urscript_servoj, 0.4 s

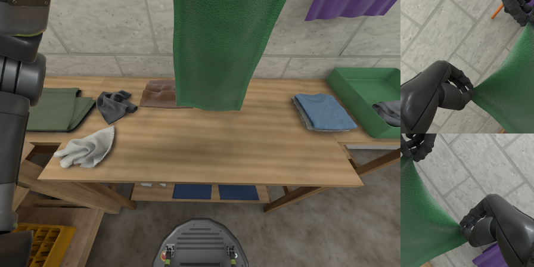R joints 124 47 -69 105 -116 72 -145, 555 -159 1252, 62 1 -78, 72 38 58, 0, tips 16 36 123, 21 51 126, 4 50 127, -12 47 122, -28 49 109. L joints 109 19 -48 100 41 -95 34, 554 41 1251, 62 1 -79, -74 36 -57, 0, tips 17 -44 122, 21 -60 126, 4 -57 125, -13 -51 122, -28 -53 109. Torso joints 198. Base. Head 0 46. Camera 143 -1 1272, 59 0 -81, 0 -100 0
servoj([2.1713, 0.8122, -1.2116, 1.8316, -2.0186, 1.2550, -2.5324]) # right
rq_move(255) # right
set_thumb([0.016, 0.036, 0.123]) # right
set_index([0.021, 0.051, 0.126]) # right
set_middle([0.004, 0.050, 0.127]) # right
set_ring([-0.012, 0.047, 0.122]) # right
set_little([-0.028, 0.049, 0.109]) # right
servoj([1.9025, 0.3287, -0.8355, 1.7477, 0.7237, -1.6524, 0.5966]) # left
rq_move(255) # left
set_thumb([0.017, -0.044, 0.122]) # left
set_index([0.021, -0.060, 0.126]) # left
set_middle([0.004, -0.057, 0.125]) # left
set_ring([-0.013, -0.051, 0.122]) # left
set_little([-0.028, -0.053, 0.109]) # left
set_torso([0.198])
set_base([0.000, 0.000, 0.0000])
set_head([0.0008, 0.7988])

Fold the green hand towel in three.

servoj([2.1110, 0.7716, -1.2299, 1.6299, -2.0172, 1.1396, -2.6813]) # right
set_thumb([0.021, 0.072, 0.104]) # right
set_index([0.018, 0.026, 0.113]) # right
set_middle([0.005, 0.035, 0.119]) # right
set_little([-0.028, 0.050, 0.109]) # right
servoj([1.8805, 0.2516, -0.8794, 1.5327, 0.6599, -1.4980, 0.5245]) # left
set_thumb([0.017, -0.056, 0.117]) # left
set_index([0.020, -0.046, 0.121]) # left
set_middle([0.004, -0.051, 0.122]) # left
set_base([0.000, 0.000, 0.0001])
set_head([-0.0021, 0.7985])
